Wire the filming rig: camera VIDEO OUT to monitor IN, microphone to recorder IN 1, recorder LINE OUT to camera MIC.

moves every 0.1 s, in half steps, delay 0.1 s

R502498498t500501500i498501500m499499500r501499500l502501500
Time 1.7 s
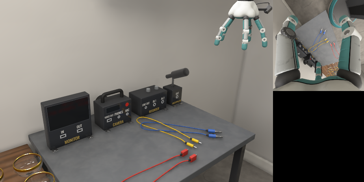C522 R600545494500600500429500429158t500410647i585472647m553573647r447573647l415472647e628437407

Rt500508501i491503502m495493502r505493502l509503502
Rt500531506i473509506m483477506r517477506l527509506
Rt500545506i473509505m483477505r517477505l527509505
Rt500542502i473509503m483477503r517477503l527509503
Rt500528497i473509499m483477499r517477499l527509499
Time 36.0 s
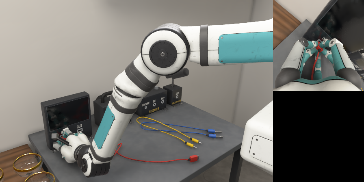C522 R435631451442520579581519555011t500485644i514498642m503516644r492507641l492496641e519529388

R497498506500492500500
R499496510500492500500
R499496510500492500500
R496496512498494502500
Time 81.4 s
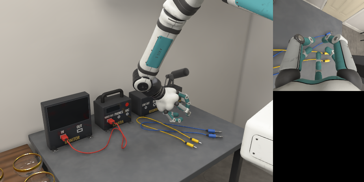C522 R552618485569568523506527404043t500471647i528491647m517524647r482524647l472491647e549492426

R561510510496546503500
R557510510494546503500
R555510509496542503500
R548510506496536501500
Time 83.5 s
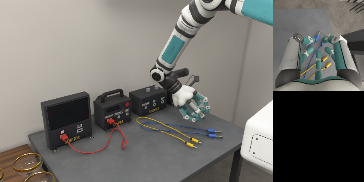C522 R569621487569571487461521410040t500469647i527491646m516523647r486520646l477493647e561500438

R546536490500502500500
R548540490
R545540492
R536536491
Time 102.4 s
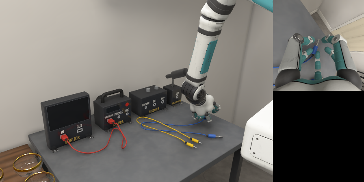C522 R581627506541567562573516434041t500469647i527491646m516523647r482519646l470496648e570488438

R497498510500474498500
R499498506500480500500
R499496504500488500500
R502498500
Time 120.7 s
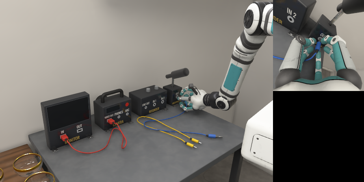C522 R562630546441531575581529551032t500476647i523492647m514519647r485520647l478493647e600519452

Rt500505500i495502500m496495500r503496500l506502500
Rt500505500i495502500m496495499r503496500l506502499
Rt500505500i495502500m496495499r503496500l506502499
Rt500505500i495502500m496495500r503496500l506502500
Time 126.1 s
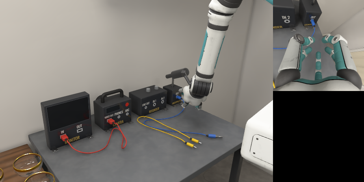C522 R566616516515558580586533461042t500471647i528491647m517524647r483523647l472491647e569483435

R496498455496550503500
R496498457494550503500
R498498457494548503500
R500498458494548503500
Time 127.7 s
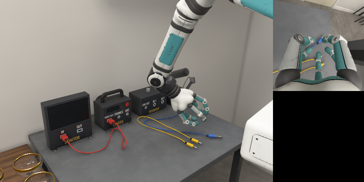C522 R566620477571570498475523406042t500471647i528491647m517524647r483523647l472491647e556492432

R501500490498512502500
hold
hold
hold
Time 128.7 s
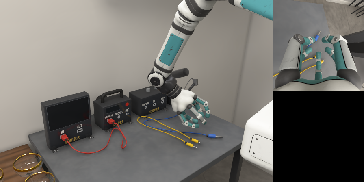C522 R567621476570571492468522408042t500471647i528491647m517524647r483523647l472491647e556493432

hold
Rt500499500i490503500r503496500l505502500
hold
hold
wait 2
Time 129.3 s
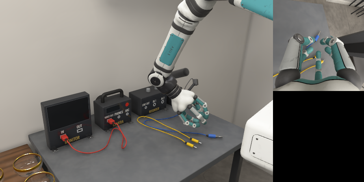C522 R567621476570571492468522408040t500470647i518494647m517524647r486520647l476493647e556493432

hold
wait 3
R516512498
R533524496500502500500
R545536496500506500500
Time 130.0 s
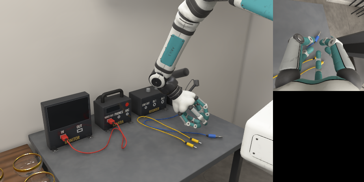C522 R570623475570571492467522408040t500470647i518494647m517524647r486519647l477493647e557494434

R549540496500506500500
R547540494500504500500
R537534495502504500500
R525528495
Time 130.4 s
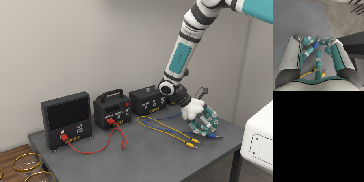C522 R579632474570571489464522409040t500470647i518494647m517524647r486519647l477493647e561499438

R512520498500500500500
R506510499
hold
Rr499500500l500500499
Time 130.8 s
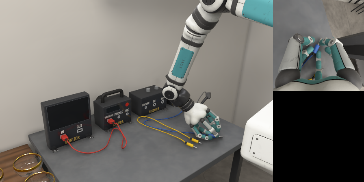C522 R581635474570571489464522409040t500470647i518494647m517524647r486520647l477492647e561501438

Rr498500500
Rr501496500l505502499
Rr503492499l508503499
Rr506489499l511505499
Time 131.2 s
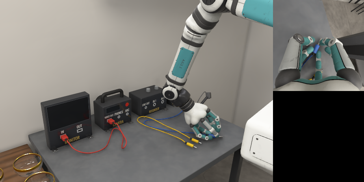C522 R581635474570571489464522409039t500470647i518494647m517524647r487519647l479492647e561501438

Rr507488498l511506499
Rr505488496l509508498
Rr502488494l504510497
Rr495491495l499512495
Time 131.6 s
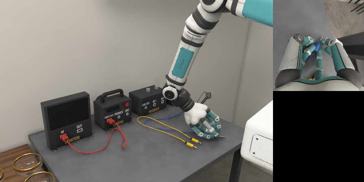C522 R581635474570571489464522409035t500470647i518494647m517524647r493516648l486492648e561501438

Rr487495497l490512498
hold
hold
hold
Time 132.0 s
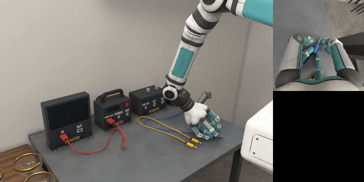C522 R581635474570571489464522409039t500470647i518494647m517524647r486518646l476494648e561501438

hold
R500488500
R500476498
R500470498
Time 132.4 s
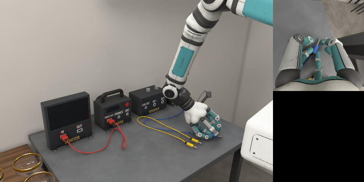C522 R581632474570571489464522409040t500470647i518494647m517524647r484518647l472495649e562499438

R502472498
R502482498
hold
hold
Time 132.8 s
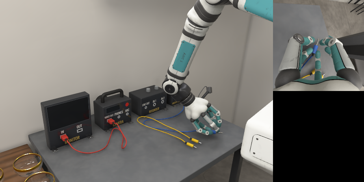C522 R581629474570571489464522409040t500470647i518494647m517524647r484518647l471496649e562496437

hold
hold
R497498504500492500500
R493496509500482500500
R488496513502474500500
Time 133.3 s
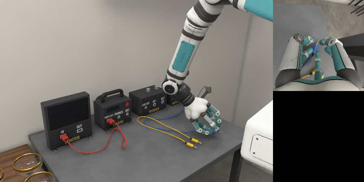C522 R580629475571570493469522407040t500470647i518494647m517524647r484518647l471496649e561495436

R486498514502468500500
R488498517502466498500
R488496517502466500500
R486496516502464500500
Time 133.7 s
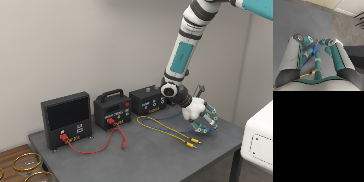C522 R577628480570570511493523403040t500470647i518494647m517524647r484518647l471496649e558493434

R488496517500464500500
R488496517500466498500
R488496517502466500500
R490496515502466500500
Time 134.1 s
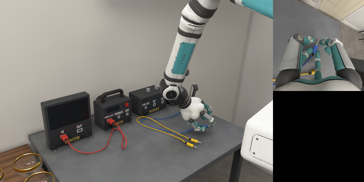C522 R574628484565570529518523404040t500470647i518494647m517524647r484518647l471496649e556491432

R490496517502466500500
R488498517502464500500
R488498517502464500500
R488496517502466498500
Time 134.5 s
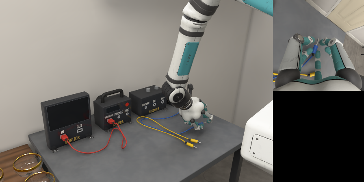C522 R571627488556569546542524413040t500470647i518494647m517524647r484518647l471496649e556488430

R488496517502466500500
R488496517500464500500
R485496518500466500500
R483496518502466500500
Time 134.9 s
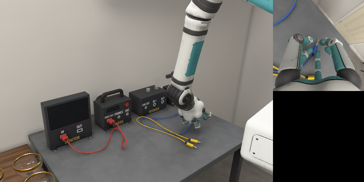C522 R567627492542569559563524426040t500470647i518494647m517524647r484518647l471496649e558487430

R482496516502466500500
R480496515502466500500
R478494517502464500500
R478494517502464500500
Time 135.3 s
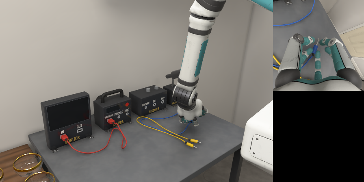C522 R562626496526568569580525445040t500470647i518494647m517524647r484518647l471496649e560485431

R478494515500466500500
R476496515500466500500
R476494517502464500500
R478494517502464500500
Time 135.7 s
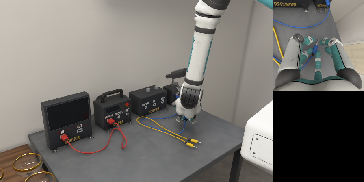C522 R556625500508567574591525468040t500470647i518494647m517524647r484518647l471496649e563484433

R476494515502466500500
R476494515502466500500
R476494517500464500500
R475494519500464500500
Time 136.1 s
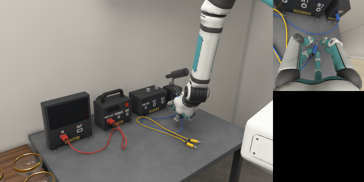C522 R549624504489567574597524492040t500470647i518494647m517524647r484518647l471496649e568484435

R473496521502466500500
R470496526502468500500
R466496532500470500500
R465496536500472500500
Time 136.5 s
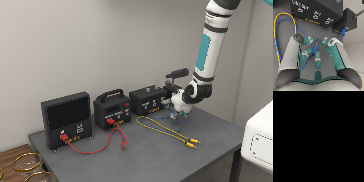C522 R542624509472566570596524515040t500470647i518494647m517524647r484518647l471496649e572485438

R463496537502474500500
R467496536502478500500
R474496529500482500500
R486496514500490500500
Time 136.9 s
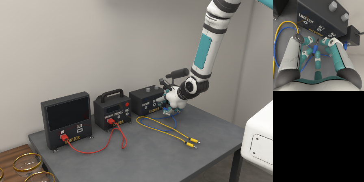C522 R535624517462566564592523531040t500470647i518494647m517524647r484518647l471496649e574488440

R496496503
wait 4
R500498498
R498498498
hold
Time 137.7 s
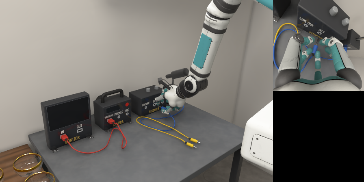C522 R534624517461566564592523532040t500470647i518494647m517524647r484518647l471496649e574489440

hold
hold
R493498507500498502500
R486500516
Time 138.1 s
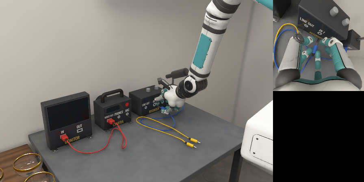C522 R533624518460566564591524533040t500470647i518494647m517524647r484518647l471496649e573489440

R486500516
R490500511
R493498507502498500500
R495498505
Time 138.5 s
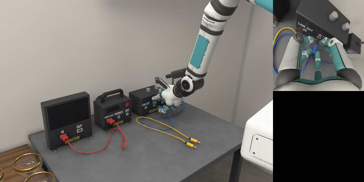C522 R530624521459566564591524534040t500470647i518494647m517524647r484518647l471496649e573491440

R497496506
R497496506
hold
hold
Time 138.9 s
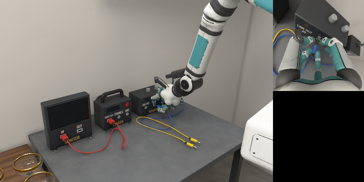C522 R529624522459565564591524534040t500470647i518494647m517524647r484518647l471496649e572491441

hold
R495498505
R490498511
R493498507
hold
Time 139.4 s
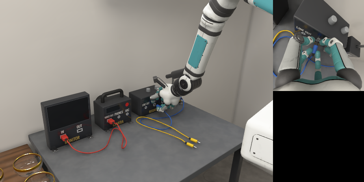C522 R528624524459566564591524534040t500470647i518494647m517524647r483518647l470496649e572492441

hold
R500498500507500505500r503499500l503504499
R502498498513498510500r501500500l501500500
R504500497517494510500t500499500i501500500m500501500r499500500l500499500
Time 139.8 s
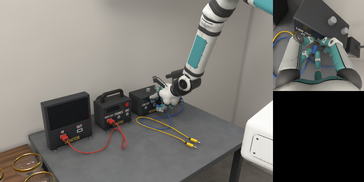C522 R528624524458563565590525535040t500470647i518494647m517524647r484519647l470497649e572493441

R504500497519494513500m501501500l499499500
R505506493519494513500t500498500i502499500m501502500r497500500
R505514491520494515500t500498500i502499500m502502500r498501500l498500500
R508520489522494515500t500499500m501501500r498501500l498500499
